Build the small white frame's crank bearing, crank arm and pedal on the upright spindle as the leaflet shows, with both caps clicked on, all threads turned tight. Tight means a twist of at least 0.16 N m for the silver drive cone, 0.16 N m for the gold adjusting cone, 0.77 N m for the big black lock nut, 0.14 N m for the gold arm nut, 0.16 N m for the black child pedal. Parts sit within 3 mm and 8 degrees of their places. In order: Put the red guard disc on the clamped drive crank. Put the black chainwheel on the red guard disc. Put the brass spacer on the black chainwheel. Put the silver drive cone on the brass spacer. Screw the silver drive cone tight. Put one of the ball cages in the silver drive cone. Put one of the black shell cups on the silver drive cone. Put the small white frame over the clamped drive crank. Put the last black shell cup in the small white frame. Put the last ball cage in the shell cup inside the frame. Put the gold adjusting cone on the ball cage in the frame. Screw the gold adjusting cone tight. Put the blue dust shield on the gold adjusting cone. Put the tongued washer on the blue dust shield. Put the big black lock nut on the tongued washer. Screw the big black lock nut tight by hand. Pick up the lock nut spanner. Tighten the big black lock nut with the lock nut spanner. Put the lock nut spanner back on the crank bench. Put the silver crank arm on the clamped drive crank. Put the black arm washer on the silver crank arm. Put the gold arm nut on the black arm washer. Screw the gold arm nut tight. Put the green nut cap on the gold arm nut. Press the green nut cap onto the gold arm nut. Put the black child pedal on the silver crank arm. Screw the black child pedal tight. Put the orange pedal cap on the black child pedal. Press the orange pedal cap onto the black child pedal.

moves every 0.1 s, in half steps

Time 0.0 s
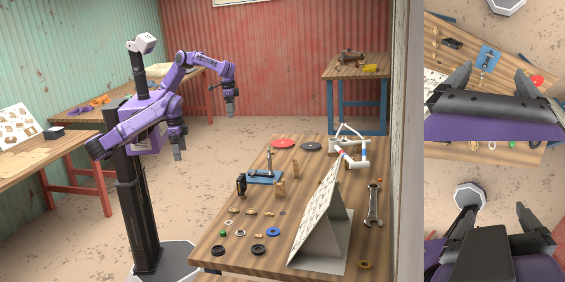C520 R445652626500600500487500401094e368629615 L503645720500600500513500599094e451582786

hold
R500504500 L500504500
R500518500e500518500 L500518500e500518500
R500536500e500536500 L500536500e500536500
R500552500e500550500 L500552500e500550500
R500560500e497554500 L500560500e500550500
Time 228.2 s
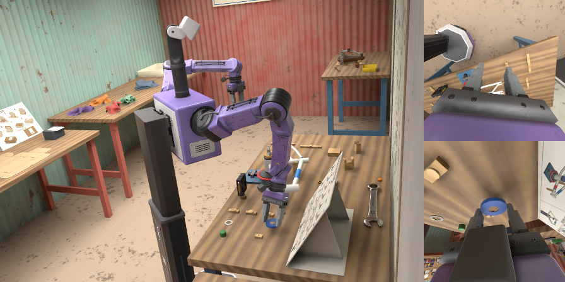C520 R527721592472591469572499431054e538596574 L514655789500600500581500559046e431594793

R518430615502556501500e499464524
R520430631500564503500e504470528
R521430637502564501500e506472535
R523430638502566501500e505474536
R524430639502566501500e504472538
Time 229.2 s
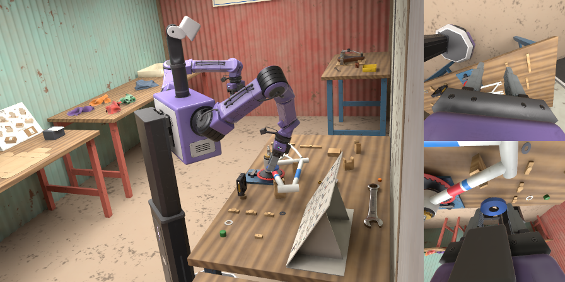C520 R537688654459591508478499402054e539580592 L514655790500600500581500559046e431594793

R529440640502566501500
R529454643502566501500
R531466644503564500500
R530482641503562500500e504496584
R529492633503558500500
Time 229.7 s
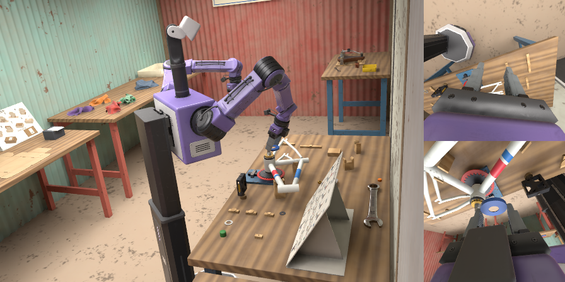C520 R544680687468591527433499425054e538575610 L514655790500600500581500559046e431594793

R524498604503546500500
R517500573503532500500
R509500537503518500500
R503500515
hold
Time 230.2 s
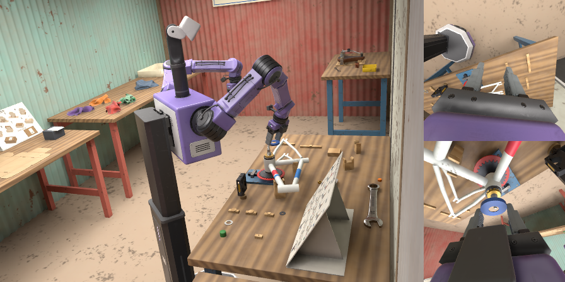C520 R547680699474591534420500440054e538576621 L514655790500600500581500559046e431594793

hold
hold
R489506514
R477512530
R470518540
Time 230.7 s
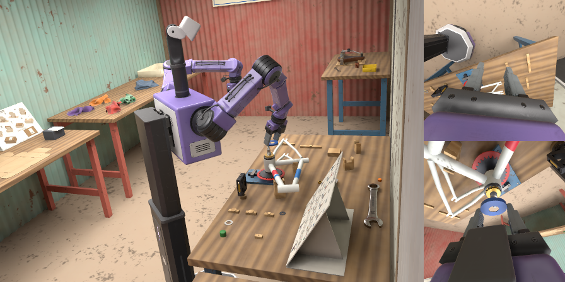C520 R544681702474591534420500439054e538576623 L514655789500600500581500559046e431594793

R472520537
R481526525
R489530514
R496534505
R500536500
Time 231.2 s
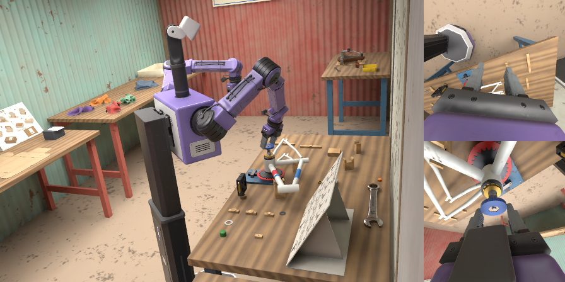C520 R541687707474591534420500439054e539579630 L514655790500600500581500559046e431594793

R500534500
R500532500500500497500
R500528500
R500524500
R498522499500500500500
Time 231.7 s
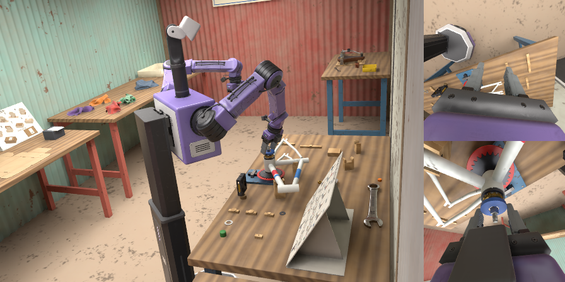C520 R541695707475591533420500439054e540583633 L514655790500600500581500559046e431594793

R500520497
R501520498
R502518501
hold
R500504500
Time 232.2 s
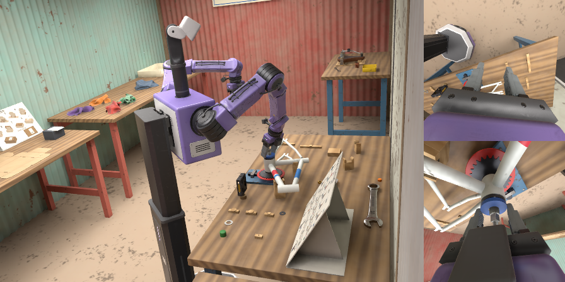C520 R541698707475591533421500439054e541586634 L514655790500600500581500559046e431594793

hold
hold
hold
R500500500500500500515
hold
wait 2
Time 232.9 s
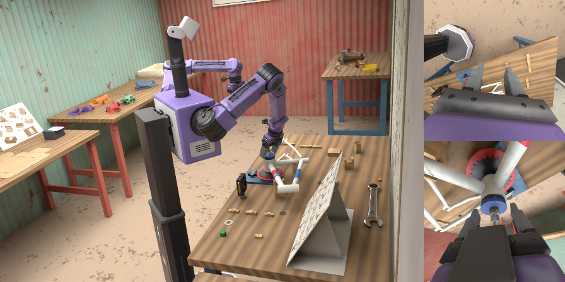C520 R541698707475591533420500439069e541586634 L514655790500600500581500559046e431594793

R500492500e503500492 L500502490500502500505
R500480500 L502510474500506500500
R501458498 L507522445500514500500
R500432497 L511534410500522500500
R504418488498496499500 L511544383500530500500
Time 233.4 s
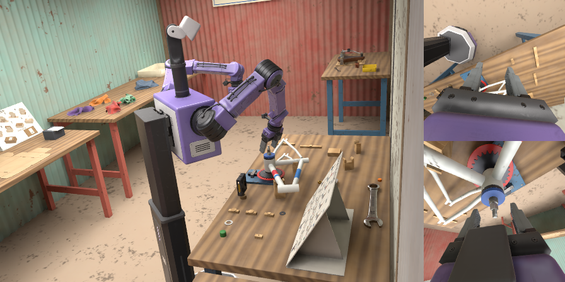C520 R541689707475591533420500439069e540582631 L516660778500600500586500551051e433593793

R513422470495488496500 L511550367500534500500e552488492
R529444442492476494500 L513554361500536500500e565488487
R547472412487464490500 L514554360498536499500e577488481
R561490391484454485500 L516554361498536499500e589486472
R567498380483450482500 L514554360498536499500e598488464
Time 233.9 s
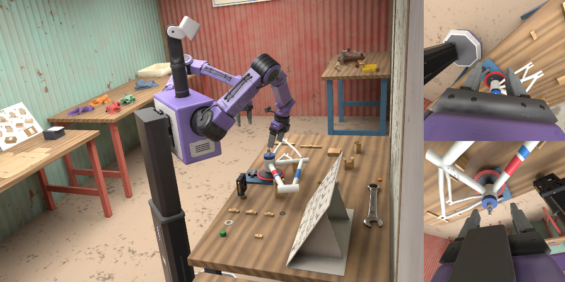C520 R550680690476595520438501422069e537574621 L519672746499600501597500525051e450589788

R566500377485448481500 L514554360498536499500e608496454
R565500379486448479500 L513554359498534499500e611502447
R567500380489448479500 L514554360498534499500e611510437
R570498379490448477500 L514554360497536500500e611516424
R570500382493450477500 L515554358497536500500e606526417
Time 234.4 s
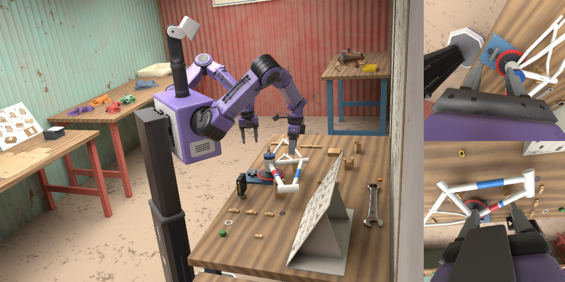C520 R566679662488599504474501403069e536573607 L522685714499600501600501497051e475590775

R567498385493452477500 L515552358498536499500e601536411
R557500403496458479500 L514552360498534499500
R542498429497468485500 L514550367498534499500
R524500458497480490500 L512544386497530498500
R512500481 L509532416497522498500
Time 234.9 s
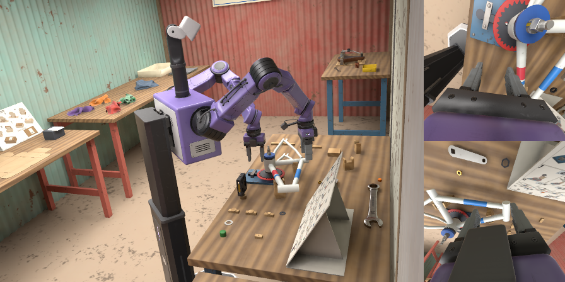C520 R576679645499600500500500400069e533573594 L525695686499600501596501472051e496598752

L505520451498512499500
L503508480
L502502494498502499500e503508500
Le500506507
hold
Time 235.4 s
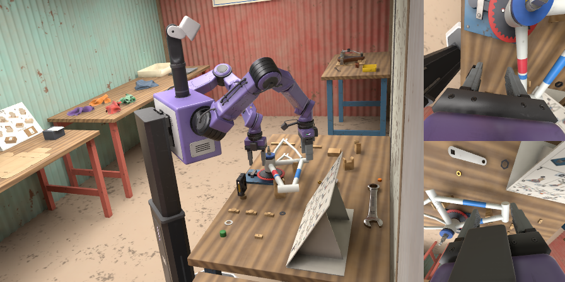C520 R576679644500600500501500400069e533573594 L525698680500600500594500467051e499601748

hold
B499500497
B497500490
B495500477
B492500464
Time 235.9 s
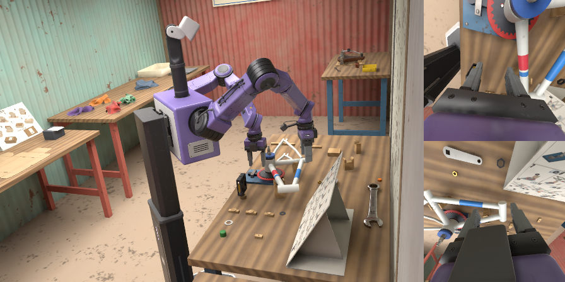C520 R574679639500600499497499400069e530573591 L525698677500600500593500464051e500601746

R498500493 L498498496 B488501452
B485501441
L498498496 B484501431
B482502423
B480502417
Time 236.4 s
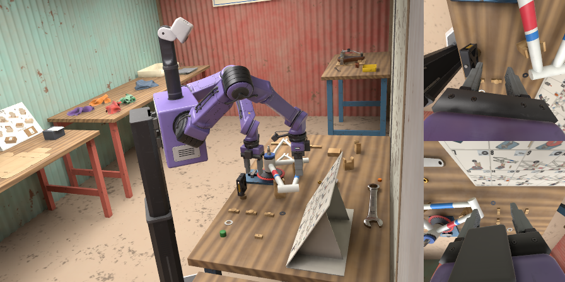C520 R559679608500600500476500403069e508573572 L518698656500600500583500445051e508601730

B478502413
R497498498 B478502411
L497500500 B478503410
B479503412
B479503418
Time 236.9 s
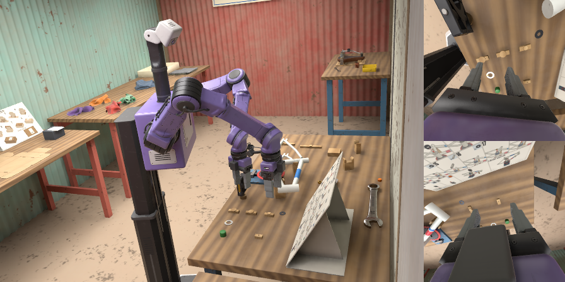C520 R527679572500600500449500414069e467573553 L502698630500600500563500423051e514601704

B481502425
R502500504 B482502432
B485502441
R502500504 B487502451
L502500501 B490502463
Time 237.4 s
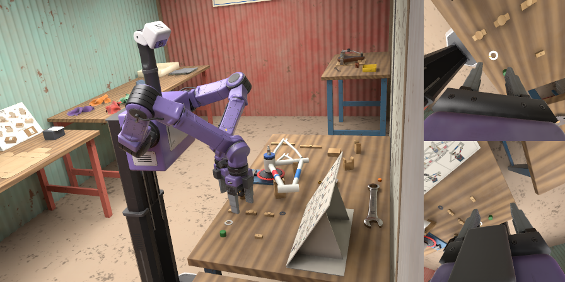C520 R498679554500600500431500427069e434573547 L486698615500600500545500411051e514601683

R503500502 B493501476
L503500502 B496501488
R506500502 L505500504
hold
hold
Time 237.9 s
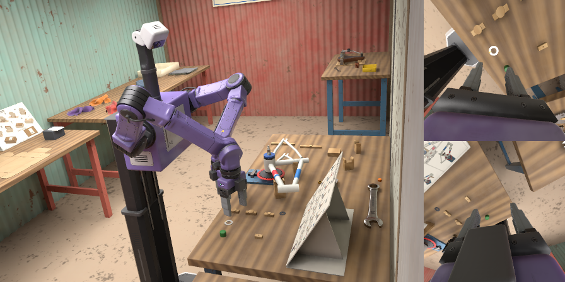C520 R493679552500600500429500430069e427573547 L484698613500600500542500409051e513601679

hold
hold
L500502500 B500500500
L500512500
L500526503
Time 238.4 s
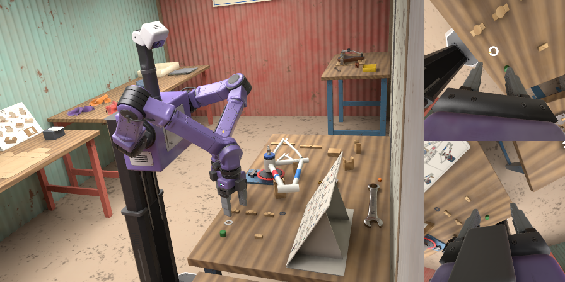C520 R493679552500600500429500430069e427573548 L484699613500600500542500409051e513601679

L500550503
L502570504500498500500
L501584506e502554481
L502582507e501554483
L501566506498498499500e500544487
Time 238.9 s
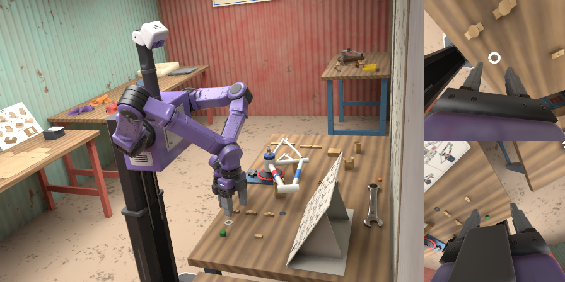C520 R493679552500600500429500430069e427573548 L484716614500600501543501410051e513611676

L502544504
L499522502
hold
hold
hold
L503506500
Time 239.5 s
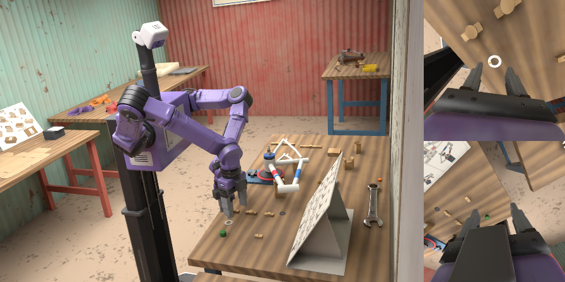C520 R493679552500600500429500430069e427573547 L484720615500600500544500410051e513614675

L503514500500498500500
L502526501500496500500
L500536500500492500500
L500542500500490500500
L503542500500492500500
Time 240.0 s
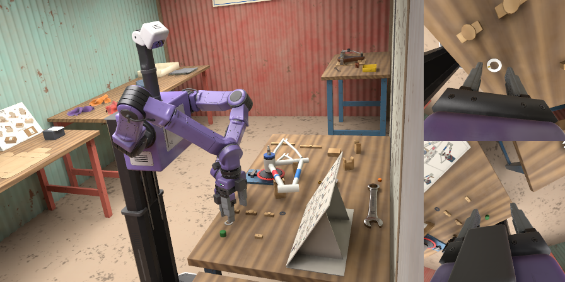C520 R493679552500600500429500430069e427573547 L484727614500600500548500412051e512618673

L502534501500494500500e498524496
L502522501e498518499
L499512502e500512500
hold
hold
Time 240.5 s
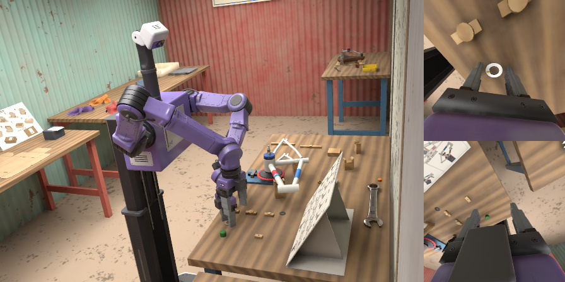C520 R493679552500600500429500430069e427573548 L484731615500600500550500413050e512622672

L500504500500498500460
L500504500500498500460
L500504500500500500468
hold
hold
hold
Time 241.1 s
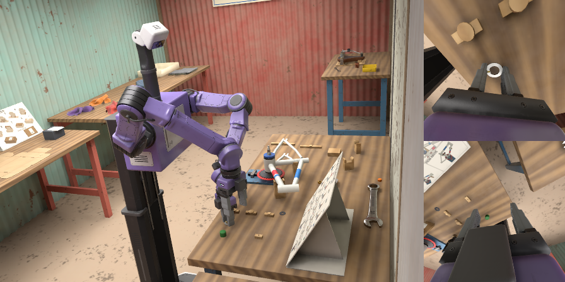C520 R493679552500600500429500430069e427573548 L484731615500600500550500414032e512621672

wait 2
L500490500
L503476502
L514452518500498500500
L524434541500496500500e525446549
L543420568500494500500e533432578
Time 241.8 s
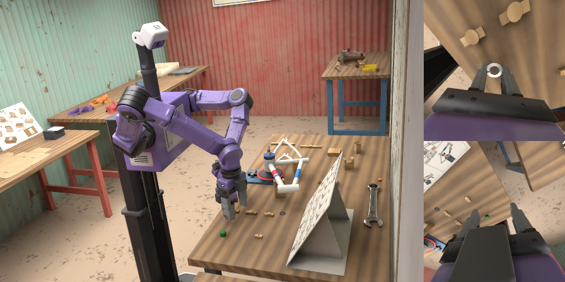C520 R493679552500600500429500430069e427573548 L487724618500600500551500414032e514615676

L556416591502492501500e534426604
L565414603502490501500e528424622
L565414605502490501500e516428631
L565416605503490500500e506438638
L564420607503490500500
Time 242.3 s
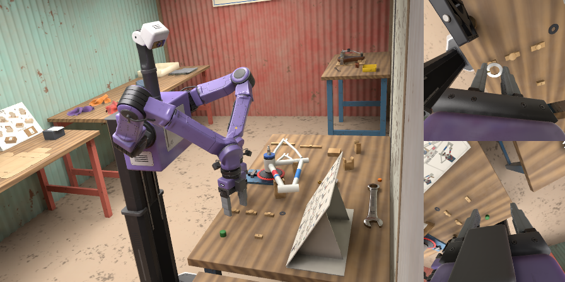C520 R494679552500600500429500430069e427573547 L499706637500600499557499418032e520598704

L566428608503492500500
L567436609502492501500
L569444608502492501500e463488640
L569452608503490500500e457504636
L570462609503490500500
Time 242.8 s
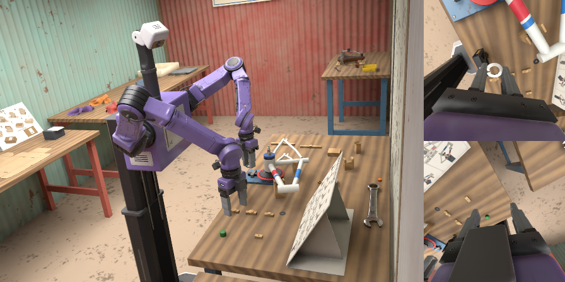C520 R493679552500600500429500430069e427573547 L515690662500600499562499422032e513593738

L569472611503492500500
L569478611503492500500
L569480611503492500500e440546598
L567482609502492501500
L564484604502492501500
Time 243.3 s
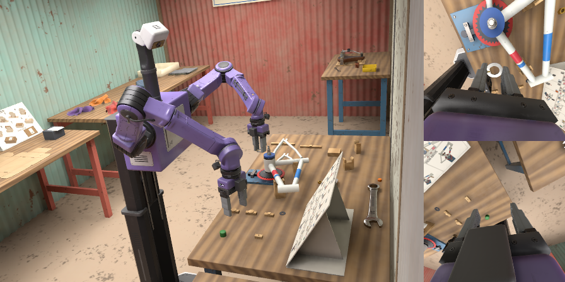C520 R493679552500600500429500430069e427573547 L532683690500600499568499427032e499602762

L549488580
L535492557503496500500
L518496529
hold
hold
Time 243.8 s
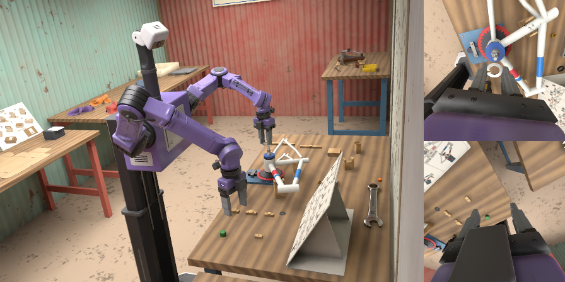C520 R493679552500600500429500430069e427573548 L539682702500600500570500429032e493608769

hold
hold
L510512513
L519522522
L519534522
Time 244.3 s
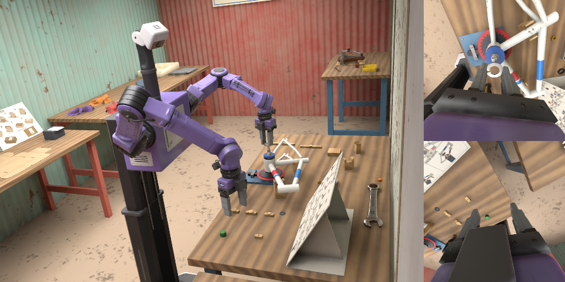C520 R493679552500600500429500430069e427573548 L541684703500600500570500429032e493608769

L512536514
L504540505
L502538501500502497500
L500532500
L498526499
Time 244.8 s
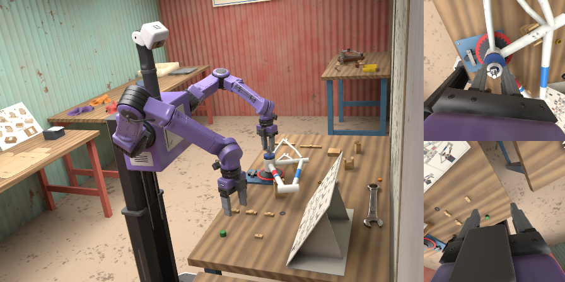C520 R493679552500600500429500430069e427573548 L543693705501600500570500428032e495609768

L498516499
L498510499
L500506500
L502504501
hold
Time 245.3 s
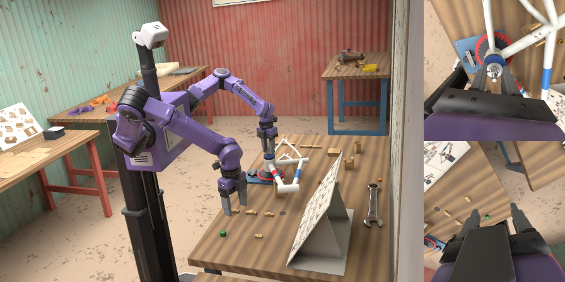C520 R493679552500600500429500430069e427573548 L543695705501600500570500428032e496609768

L500502500
L500506500
L500510500
L500514500
L500516500
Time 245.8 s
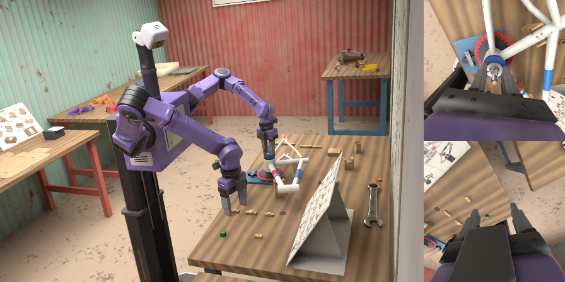C520 R493679552500600500429500430069e427573548 L543697705501600500570500428032e496609767

L500512500
hold
hold
L500504500500500500514
hold
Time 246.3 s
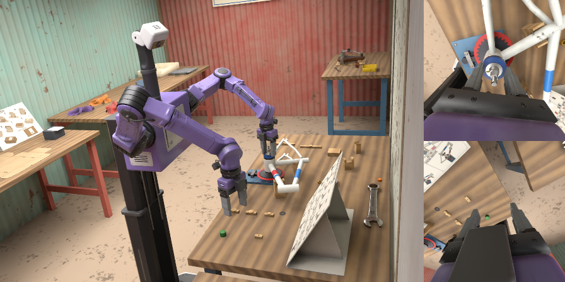C520 R493679552500600500429500430069e427573548 L543698705501600500570500428046e497609767

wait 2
R500498500 L499500502
R500486500 L499490502
R500470500 L499474502
R499446502 L500444500
R497432500 L500422497500496500494e479500517
